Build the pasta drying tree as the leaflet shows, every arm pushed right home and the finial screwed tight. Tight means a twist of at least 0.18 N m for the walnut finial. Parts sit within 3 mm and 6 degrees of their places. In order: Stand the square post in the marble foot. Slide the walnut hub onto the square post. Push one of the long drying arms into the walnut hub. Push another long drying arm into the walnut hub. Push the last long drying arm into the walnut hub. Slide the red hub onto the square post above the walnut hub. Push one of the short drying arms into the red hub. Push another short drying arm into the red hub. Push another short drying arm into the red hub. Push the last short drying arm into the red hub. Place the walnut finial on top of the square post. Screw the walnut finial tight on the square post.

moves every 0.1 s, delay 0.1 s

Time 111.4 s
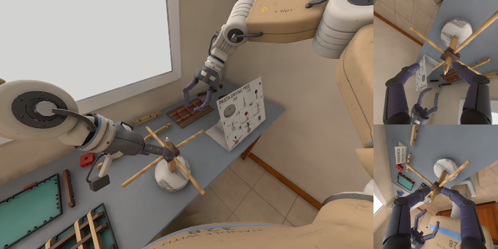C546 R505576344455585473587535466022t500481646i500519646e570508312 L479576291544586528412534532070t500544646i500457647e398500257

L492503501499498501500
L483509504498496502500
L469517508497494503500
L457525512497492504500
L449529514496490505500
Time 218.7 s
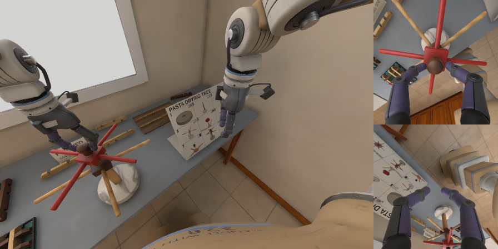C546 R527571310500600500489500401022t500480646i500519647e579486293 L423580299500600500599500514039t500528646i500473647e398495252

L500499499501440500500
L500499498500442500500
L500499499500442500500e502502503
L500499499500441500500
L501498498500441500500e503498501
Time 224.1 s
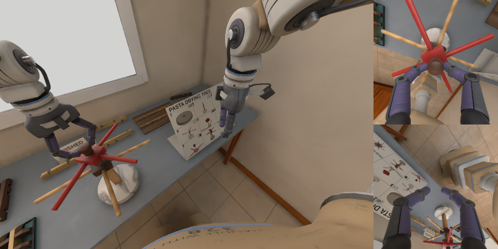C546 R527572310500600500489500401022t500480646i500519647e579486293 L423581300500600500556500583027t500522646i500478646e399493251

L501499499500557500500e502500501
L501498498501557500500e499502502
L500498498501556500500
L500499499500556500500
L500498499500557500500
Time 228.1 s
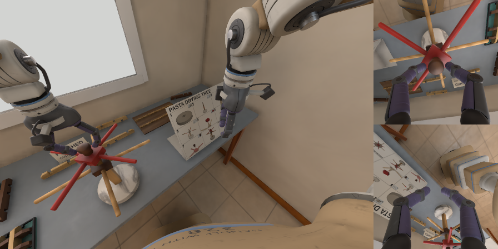C546 R527572310500600500489500401022t500480646i500519647e579486293 L423580299500600500417500444040t500528646i500472647e395498253

L500499499500441500500e502500501
L500499499501441500500
L501499498501445500500e499503502
L500499498500466500500
L500499498500487500500
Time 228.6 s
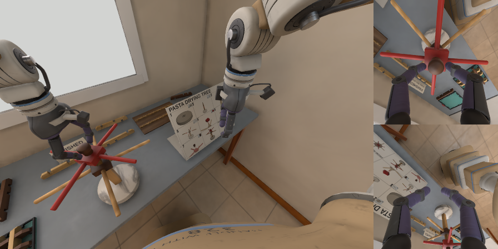C546 R527571310500600500489500401022t500480646i500519647e579486293 L423580300500600500508500400040t500528646i500472647e395498253

hold
L501499499500500500500
hold
hold
Lt500495500i500505500
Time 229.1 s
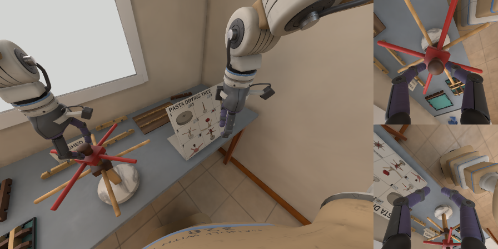C546 R527571310500600500489500401022t500480646i500519647e579486293 L423581300500600500520500402040t500528646i500472647e395498253

hold
Lt500495500i500505500
Lt500495500i500505500
Lt500499500i500502500
Lt500492497i500513496
Lt500485494i500523491
Lt500480492i500529487
L500498498500503500500
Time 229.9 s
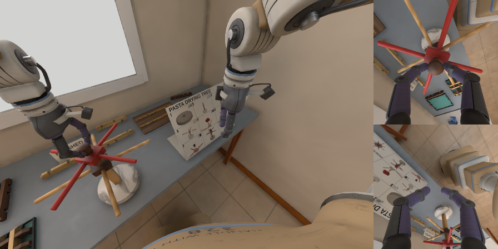C546 R527571310500600500489500401022t500480646i500519647e579486293 L423581300500600500520500402028t500522646i500478647e395498253

L500498498500523500500i500529488
L500498499500544500500
L501498499500553500500e506493498
L501498499500556500500
L500498499500557500500
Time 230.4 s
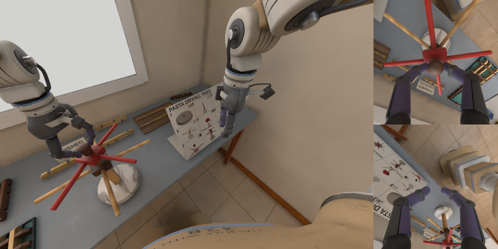C546 R527571310500600500489500401022t500480646i500519647e579486293 L423581299500600500468500405027t500522646i500478646e396497253

L500498499500557500500e506493498
L500498499500556500500
L501499498500557500500
L501499498500556500500
L500498499500556500500e500502502
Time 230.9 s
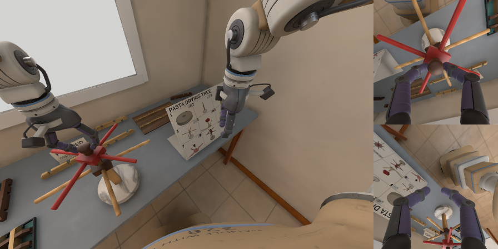C546 R527572310500600500489500401022t500480646i500519647e579486293 L423581299500600500402500480027t500522646i500478646e399493251

L500498499500556500500
L500499499500556500500
L501498498500556500500e501502502
L501498498500557500500
L500499499500557500500e500502502
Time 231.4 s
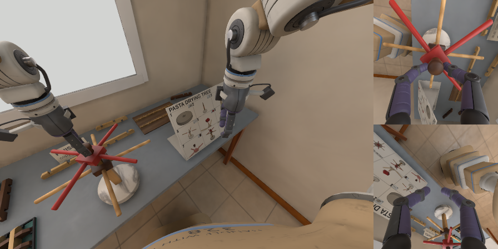C546 R527572310500600500489500401022t500480646i500519647e579486293 L423581299500600500425500566027t500522646i500478646e399493251

L500499499500556500500
L501498499500557500500e499502502
L501498499501557500500
L500499499500556500500e500501501
L500499498500556500500
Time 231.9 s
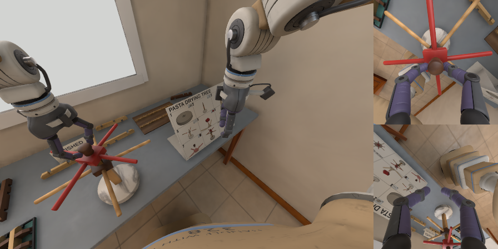C546 R527572310500600500489500401022t500480646i500519647e579486293 L423581300500600500529500596027t500522646i500478646e399493251

L501498498500556500500e502500501
L500498498500556500500e500502502
L500499499500556500500
L500499499500557500500e500502502
L501498499500557500500
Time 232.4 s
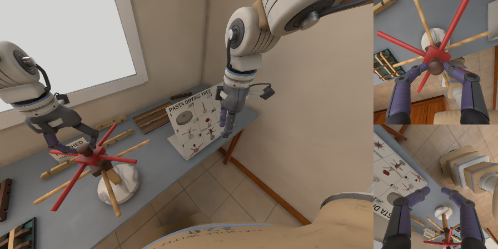C546 R527571310500600500489500401022t500480646i500519647e579486293 L423581299500600500597500525027t500522646i500478646e399493251

L500498499500556500500
L500499499500557500500
L501498498500552500500
L500498498500533500500
hold
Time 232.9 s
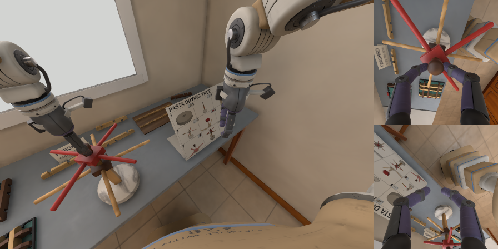C546 R527571310500600500489500401022t500480646i500519647e579486293 L423581299500600500572500431027t500522646i500478646e401491250

L500498499500502499500
hold
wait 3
L501498499
hold
hold
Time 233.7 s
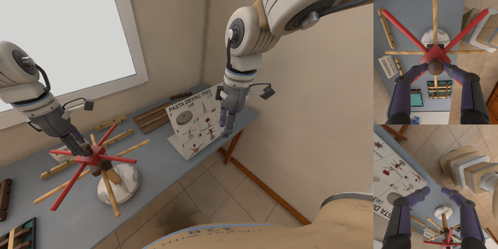C546 R527571310500600500489500401022t500480646i500519647e579486293 L423581300500600500564500423027t500522646i500478646e401491250

hold
Lt500490497i500515495
Lt500501500i500501500
L500498499500499500500t500502500i500498500
L500498499500497500500t500504500i500496500
L500498499500491500500t500504500i500496500
L501499498500482500500t500502500
L500499498500465500500t500501500i500498500
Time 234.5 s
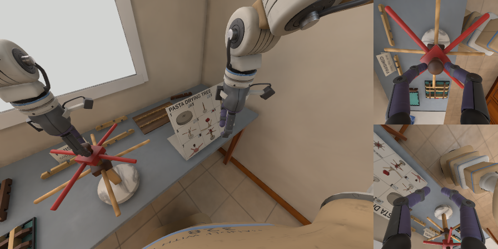C546 R527571310500600500489500401022t500480646i500519647e579486293 L423580300500600500571500429037t500527646i500474647e401491250

L500499499500450501500t500501500
L500499499500444501500i500499500
L500499499500442500500
L500499498501441500500
L500499498501440500500e497506504
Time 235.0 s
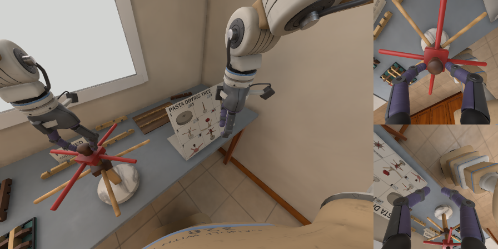C546 R527571310500600500489500401022t500480646i500519647e579486293 L423580300500600500599500515039t500528646i500472647e398495252

L501499498500441500500
L501499499500441500500
L501499499500440500500e499505505
L500499499500441500500e501501502
L500498499500442500500
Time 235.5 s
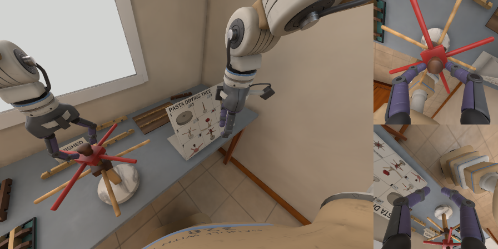C546 R527572310500600500489500401022t500480646i500519647e579486293 L423581300500600500532500595039t500528646i500472647e395498253

L500499499500441500500e502500501
L501499498500440500500
L501499498500442500500e503498501
L500499499500442500500
L500498499500441500500e502500501
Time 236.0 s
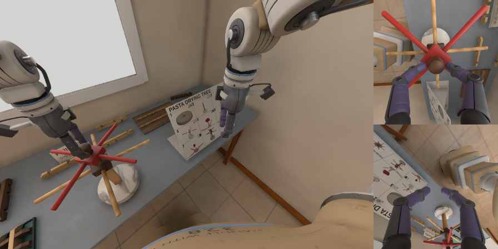C546 R527572310500600500489500401022t500480646i500519647e579486293 L423581300500600500432500573039t500528646i500472647e396498253

L500499499500441500500e502500501
L500499498500441500500
L500499498500441500500e501500502
L500499499500442500500
L501498499501442500500e502499501
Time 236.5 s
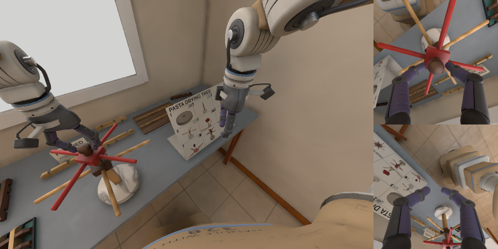C546 R527572310500600500489500401022t500480646i500519647e579486293 L423581300500600500403500474039t500528646i500472647e396498253

L501499498501441500500e501500500
L501499498500441500500e501501501
L500499499500442499500e501501501
L500499499500441500500
L500498499500446500500
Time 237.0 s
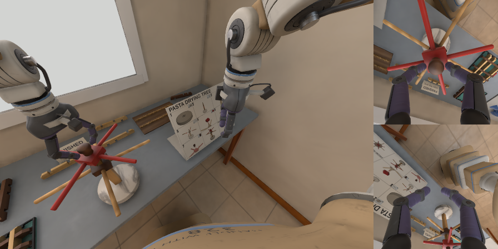C546 R527571310500600500489500401022t500480646i500519647e579486293 L423581300500600500478500402039t500528646i500472647e396497253

L500499499501466500500
L500499498501487500500
hold
L500499498500500500500
L500499499
hold
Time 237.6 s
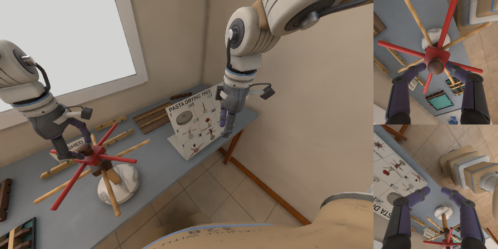C546 R527571310500600500489500401022t500480646i500519647e579486293 L423580299500600500520501402039t500528646i500472647e394499254

Lt500495500i500505500
hold
Lt500495500i500505500
Lt500495500i500505500
Lt500496499i500506498
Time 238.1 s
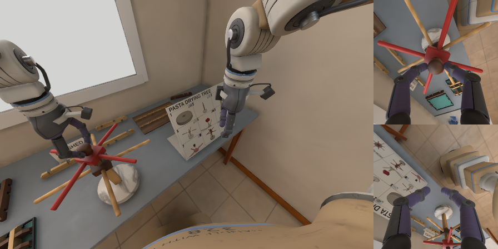C546 R527571310500600500489500401022t500480646i500519647e579486293 L423580300500600500519500402030t500523646i500476647e394499254

Lt500489496i500517494
Lt500483493i500527489
Lt500481492i500529487
L501498499500512500500t500481492i500529487e504496500
L501498498500534500500
L501498498500550500500
L500498499500556500500e506493498
L500498499500557500500
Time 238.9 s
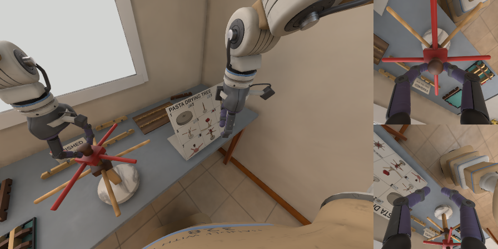C546 R527572310500600500489500401022t500480646i500519647e579486293 L423581299500600500477500403027t500522645i500478646e395498253

L501498499500557500500
L501498499500556500500e508493498
L500499499500556501500
L500499498500557501500e505497501
L501498498500556500500
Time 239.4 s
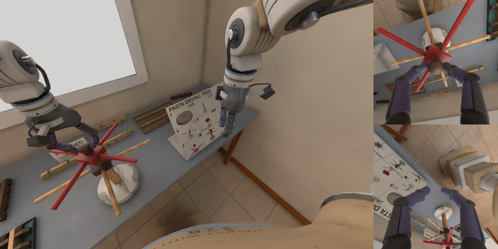C546 R527571310500600500489500401022t500480646i500519647e579486293 L423581300500600500405500470027t500522645i500478646e399493251

L500498499500557500500e502500502
L500498499500556500500
L501498499500556500500e503500502
L501499498500555501500e500502503
L500499498500556501500
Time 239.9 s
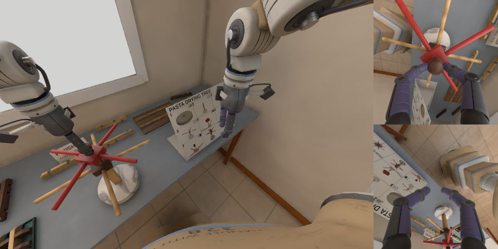C546 R527572310500600500489500401022t500480646i500519647e579486293 L423581300500600500426500567027t500522645i500478646e399493251

L500498499500557500500e500502502
L501498499500557500500
L501499499500556500500e501502502
L500498498500556500500
L500498499500556500500e501500501
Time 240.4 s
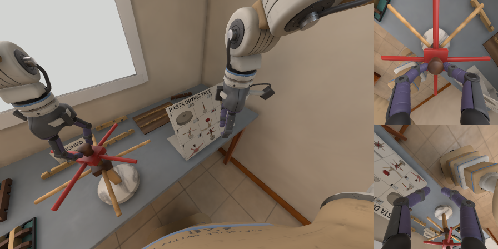C546 R527572310500600500489500401022t500480646i500519647e579486293 L423581300500600500519500598027t500522645i500478646e399493251

L501499499500556500500e500501502
L501498499500557500500
L500498498500557500500e500501501
L500499498501557500500
L500499499500556500500e499503502
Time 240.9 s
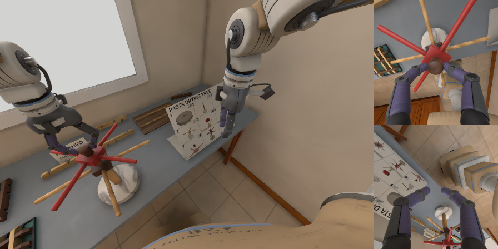C546 R527572310500600500489500401022t500480646i500519647e579486293 L423581299500600500594501533027t500522645i500478646e399493251

L500498499500557500500
L501498499500557500500
L501498499500556500500
L500498499500543500500
L500498499500523500500
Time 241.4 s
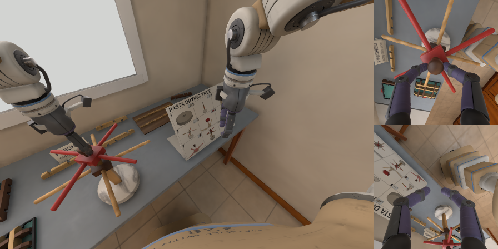C546 R527572310500600500489500401022t500480646i500519647e579486293 L423581300500600500578500437027t500522645i500478646e400492250

hold
hold
Lt500485495i500522492
Lt500495499i500508498
L500498498500499500500t500501500i500499500
L500499498500497500500t500503500i500497500
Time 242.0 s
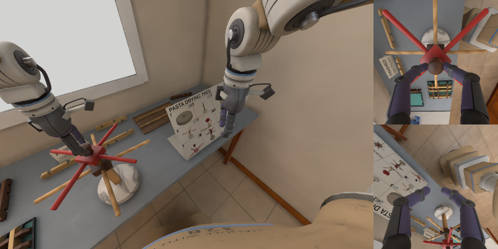C546 R527572310500600500489500401022t500480646i500519647e579486293 L423581300500600500563500423028t500522646i500478646e401491250

L500499498500491500500t500504500i500496500
L500499499500482500500
L501499499500465500500
L501499499500451500500t500502500i500498500
L500499499500443500500
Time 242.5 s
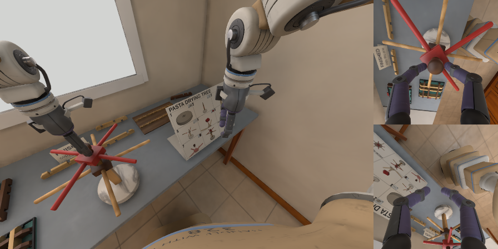C546 R527572310500600500489500401022t500480646i500519647e579486293 L423581300500600500583500444037t500527646i500473647e400492251

L500499498501441500500
L500499498501441500500
L500499498500441500500e497506504
L500499499500441500500
L501499499500441500500
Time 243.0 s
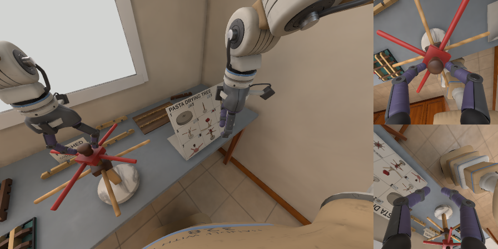C546 R527572310500600500489500401022t500480646i500519647e579486293 L423581299500600500589500545040t500528646i500472647e396496252

L500500499500440500500e500504503
L500499498500440500500
L501499498500440500500e502500501
L501499499500441500500e502499501
L500499499500442500500
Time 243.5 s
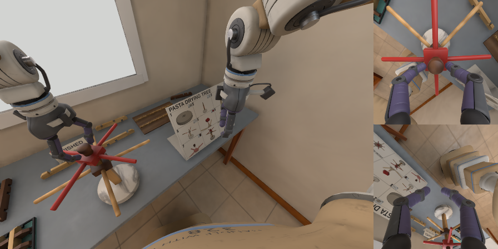C546 R527571310500600500489500401022t500480646i500519647e579486293 L423581299500600500501500600040t500528646i500472647e395498253

L500499499500442500500e501500501
L500499498500441500500
L501498498500445500500e501500501
L501499499500465499500
hold
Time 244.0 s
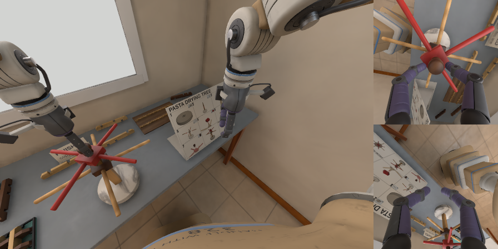C546 R527571310500600500489500401022t500480646i500519647e579486293 L423581299500600500414500551040t500528646i500472647e395498253

L500499499500498500500
hold
Lt500495500i500505500
hold
Lt500495500i500505500
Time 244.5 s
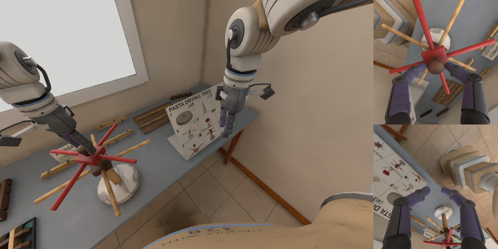C546 R527572310500600500489500401022t500480646i500519647e579486293 L423581300500600500408500540035t500526646i500474647e395498253

Lt500495500i500505500
Lt500499500i500501500
Lt500487495i500520492
Lt500475488i500537481
Lt500466482i500547470
L500498498500502500500i500546471
L500498498500514500500
L501498499500528500500i500546471
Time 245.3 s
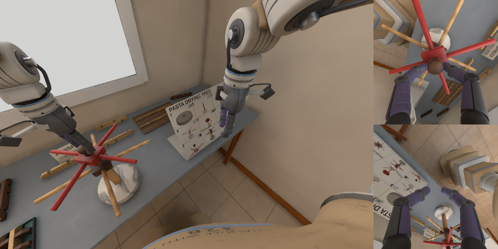C546 R527572310500600500489500401022t500480646i500519647e579486293 L423581299500600500409500541026t500521645i500478646e395498253

L501498499500539500500e506494499
L500498499501545500500
L500498498501547500500
L500498498500547500500
L501498499500547500500
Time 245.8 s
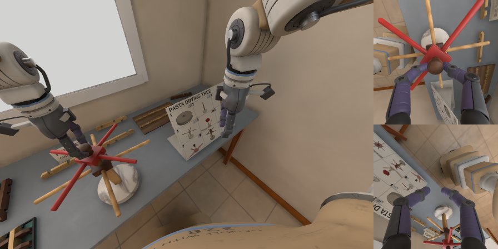C546 R527572310500600500489500401022t500480646i500519647e579486293 L423581299500600500456500590026t500521645i500478646e396496252

L501498499501548500500e508492498
L500498499501548500500e504496499
L500498498500547500500
L500498499500548500500
L501498499501548500500e500502502
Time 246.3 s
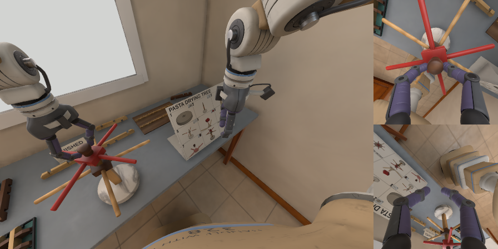C546 R527572310500600500489500401022t500480646i500519647e579486293 L423581299500600500540500592026t500521645i500478646e399493251

L500498498501546500500
L500498498500544500500
L501498499500541500500e500502503
L501498499500536500500
L500498499500532500500
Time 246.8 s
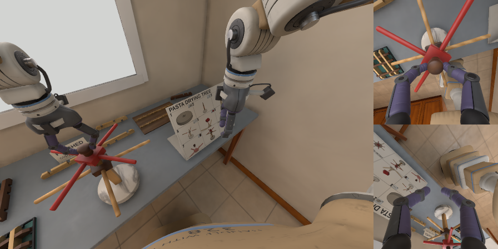C546 R527572310500600500489500401022t500480646i500519647e579486293 L423581299500600500594500533026t500521645i500478646e399493251

L500498498500529500500
L501498498500526500500e498503501
L500498499501524500500
L500498499500521499500
L500498499500518500500
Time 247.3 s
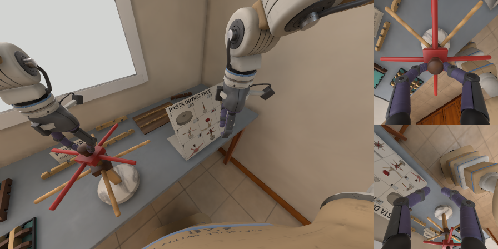C546 R527572310500600500489500401022t500480646i500519647e579486293 L423581299500600500598500482026t500521645i500478646e398494251

L501498499500513500500
L501498499500508500500
L500498499500506500500
L500499499500499500500
hold
